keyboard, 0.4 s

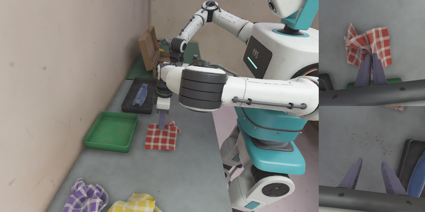R 98 511 837, 0 100 0, -99 0 13, 50. L 33 534 592, -1 100 0, -8 0 -100, 6. Base. Camera 624, 2 58 81, 100 -4 0

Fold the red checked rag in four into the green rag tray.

L> a19 r57 w2 i1 q8 j3 x1
